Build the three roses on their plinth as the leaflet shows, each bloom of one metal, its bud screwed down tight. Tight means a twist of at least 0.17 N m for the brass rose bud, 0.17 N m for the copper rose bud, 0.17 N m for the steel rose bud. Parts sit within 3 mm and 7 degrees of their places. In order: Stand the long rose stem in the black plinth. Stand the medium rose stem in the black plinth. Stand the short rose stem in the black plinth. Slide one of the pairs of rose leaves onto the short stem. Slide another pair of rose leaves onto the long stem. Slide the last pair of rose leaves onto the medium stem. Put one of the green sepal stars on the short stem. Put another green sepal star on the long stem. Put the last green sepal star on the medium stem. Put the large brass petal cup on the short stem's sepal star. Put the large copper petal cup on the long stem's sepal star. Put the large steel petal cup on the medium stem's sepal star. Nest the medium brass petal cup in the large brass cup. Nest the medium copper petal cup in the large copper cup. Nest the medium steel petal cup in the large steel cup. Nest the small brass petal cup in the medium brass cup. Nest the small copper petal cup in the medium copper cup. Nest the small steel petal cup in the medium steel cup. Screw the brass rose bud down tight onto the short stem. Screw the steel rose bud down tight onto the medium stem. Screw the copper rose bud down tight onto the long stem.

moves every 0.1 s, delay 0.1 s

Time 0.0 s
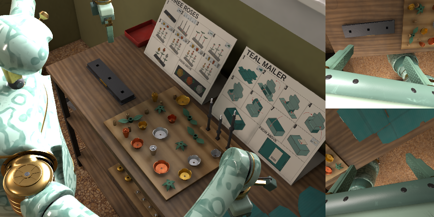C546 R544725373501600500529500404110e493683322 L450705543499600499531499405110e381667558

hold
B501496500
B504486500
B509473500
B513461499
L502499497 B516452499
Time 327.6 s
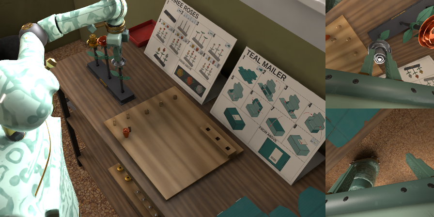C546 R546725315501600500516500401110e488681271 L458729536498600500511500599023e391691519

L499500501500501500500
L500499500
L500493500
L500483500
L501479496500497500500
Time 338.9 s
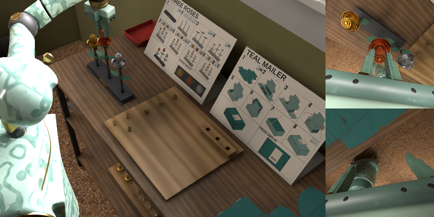C546 R552725330501600500526500403110e498682281 L443718558499600499583500445023e385681520

L499504499
L499503499
hold
hold
hold
L500501500500508500500
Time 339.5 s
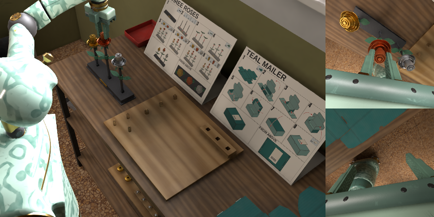C546 R552725330501600500526500403110e498682281 L443719557499600500583501445023e384681520

L500501500500518500500
L500501500500534500500
L499501500500548500500
L499501500500554500500
L499501500499556500500
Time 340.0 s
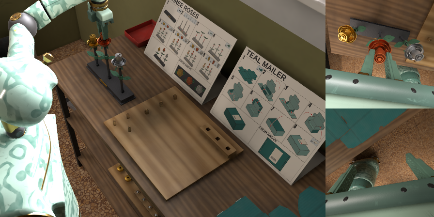C546 R552725330501600500526500403110e498682281 L443720557499600500549501413023e384681520

L500501500499557500500
Re499500500 L500501500499557500500e502504500
L500501500500556501500
L500501500500556500500
L499501500499556500500
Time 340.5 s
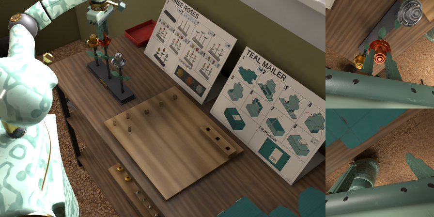C546 R552725330501600500526500403110e498682281 L443720558499600500449500414023e385682520

L499501500499556500500
L499501500500556501500
L499501500500556501500
L499501500500556501500
L499501500500556501500
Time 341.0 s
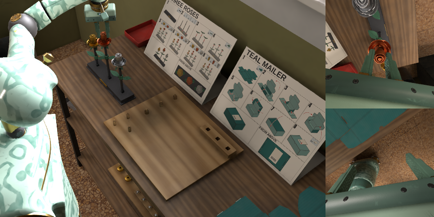C546 R552725330501600500526500403110e498682281 L443720557499600501400499501023e384682520

Re499500500 L499501500499556501500e501504500
L499501500499556501500
L499501501500556500500
L499501500500552500500
L499501500500532500500
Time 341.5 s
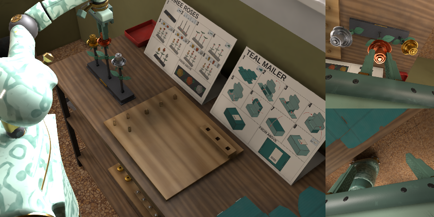C546 R552725330501600500526500403110e498681281 L443720557499600500451499587023e384683520

L499501500500512501500
hold
hold
L499500501500491500512
L499500501500481500500
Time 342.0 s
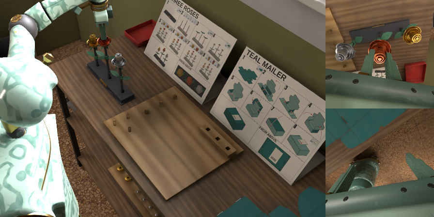C546 R552725330501600500526500403110e498681281 L443720557499600501478499598023e384683520

L500500500500466500500
L500499499500452500500
L500498500501445500500
L500499500501444500500
L500500500500445499500
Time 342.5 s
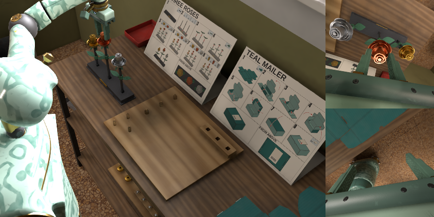C546 R552725330501600500526500403110e498681281 L443720558499600500421499561035e384682520

L499500500500444499500
L499499500501444500500e501502499
L500499499501444500500
L500500499500444500500
L499500500500444500500
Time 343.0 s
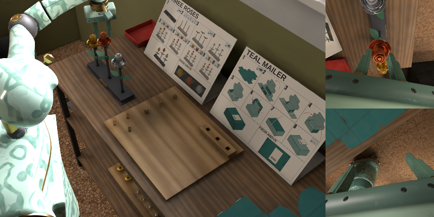C546 R552725330501600500526500403110e499682280 L443720558499600501407499463035e384682520

L499499500500444500500
L500499499500444499500
L500500499500444499500
L499500500500444500500
L500500500500445500500
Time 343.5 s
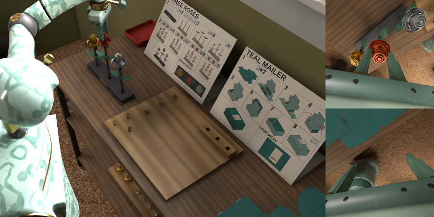C546 R552725330501600500526500403110e499682280 L443720557499600500486500401035e384681520

L500500500500444500500
L500499500501444500500
Re499500500 L500499500501444500500e500503500
L500500499500445499500
L500499500500444499500
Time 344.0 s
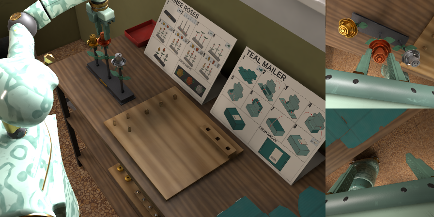C546 R552725330501600500526500403110e499682280 L443720558499600500578501438035e384681520

L499500500500444500500
L499499500500444500500
L499500499501444500500
L500500499501449499500
L500499500500468499500
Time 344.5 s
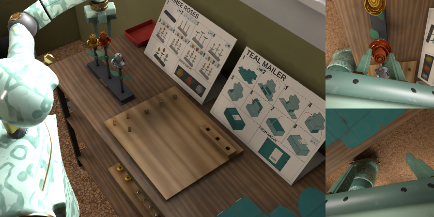C546 R552725330501600500526500403110e499682280 L443720558499600500593501537035e384681520

L499499500500488500500
hold
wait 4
L499500500
hold
hold
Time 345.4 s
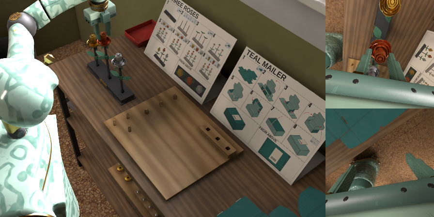C546 R552725330501600500526500403110e499682280 L443720558499600500578500562035e384681520

L500500500
hold
L500500500500504500465
L500499500500512500500
L499499500500525500500
L499499500500541500500
L499499500500552500500
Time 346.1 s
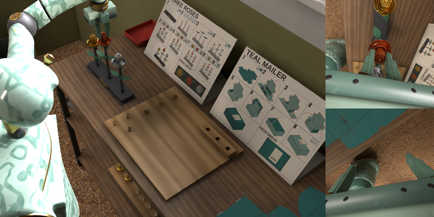C546 R552725330501600500526500403110e499682280 L443720558499600500589501546023e384681520

L500499500499556501500
L500499500499556501500
L499499500500556501500
L499499500500556500500
L499499500500556501500
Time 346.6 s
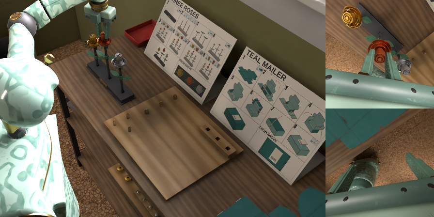C546 R552725330501600500526500403110e499682280 L443720558499600500586501449023e384681520

L499499500500556501500
L499499500500556501500
L499499500500556501500
Re499500500 L500499499500556501500e502504501
L500499499500555501500
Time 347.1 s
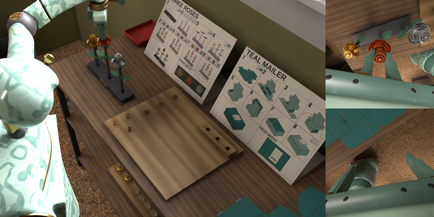C546 R552725330501600500526500403110e499682280 L443720558499600500498500400023e384680520

L500499500500556501500
L499499500500556500500
L499499500500556500500
L499499500500556501500
L499499500500556501500
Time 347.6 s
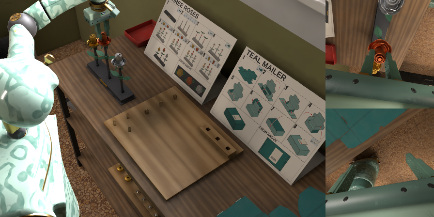C546 R552725330501600500526500403110e499682280 L443720558500600501413500450023e384681520

L499499499500556501500
L499499499500556501500
L499499500500556501500
L499499500500556501500
L499499500500556501500e502503501
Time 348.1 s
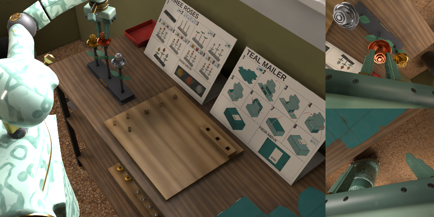C546 R552725330501600500526500403110e499682280 L443720558500600501414500551023e384681520

L499499500500556501500
L499499500500543501500
L500499500500521501500
hold
hold
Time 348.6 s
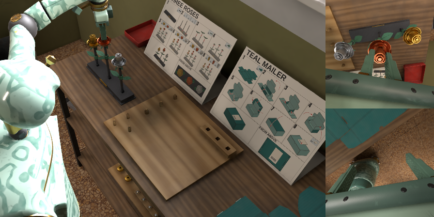C546 R552725330501600500526500403110e499682280 L443720558499600500477500597023e384682520

hold
L499499500501492500512
L499499500501482500500
L499500499500466500500
L500500499500452500500
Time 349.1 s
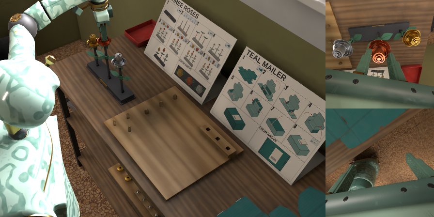C546 R552725330501600500526500403110e499682280 L443720558499600501466499594035e384682520

L500500500500445500500
L500499500501444499500
L499499500501445499500
L499500500500444500500
L499500500500444500500
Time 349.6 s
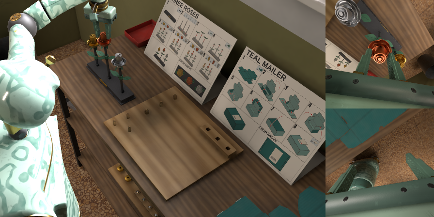C546 R552725330501600500526500403110e499682280 L443720558499600501403499525035e384681520

L500500499500445500500
L500499499500444500500
L500499500501444500500
L499500500501445500500
L499500500500445499500e500502501
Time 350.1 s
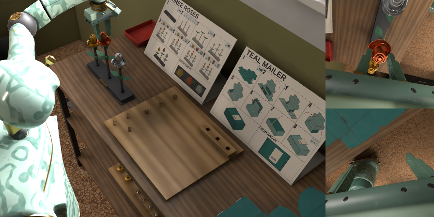C546 R552725330501600500526500403110e499682280 L443720558499600500431499428035e384681520

L500499500500444499500
L500499500500444500500
L500499499500445500500
L499500499500444500500
L499500500501444500500
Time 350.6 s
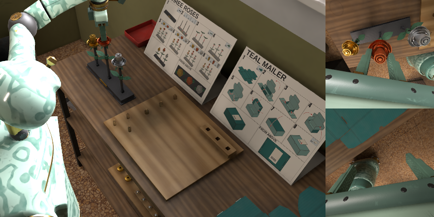C546 R552725330501600500526500403110e499683280 L443720558499600500527500404035e384681520

L500500500501444500500
L500500500500444499500
L499499500500444499500
Re499500500 L499499500500445499500e500502500
L500500499501444500500
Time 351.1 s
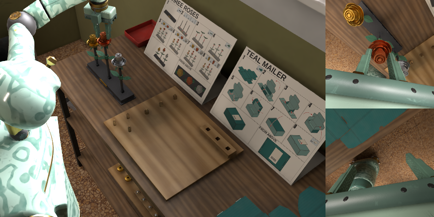C546 R552725330501600500526500403110e499683280 L443720558499600500597501475035e384680520

L501499499501444500500
L500500500500449500500
L499499500500468499500
L499500500500488499500
hold
